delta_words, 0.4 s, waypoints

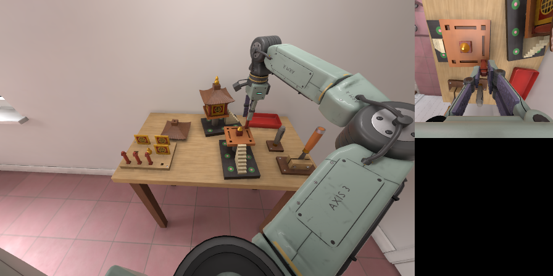R 177 355 523, -1 100 2, -4 -2 100, 15. Base. Camera 547, 0 68 73, 100 0 0

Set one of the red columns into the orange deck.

R down 1 tipaway 0 open 11 B500500500
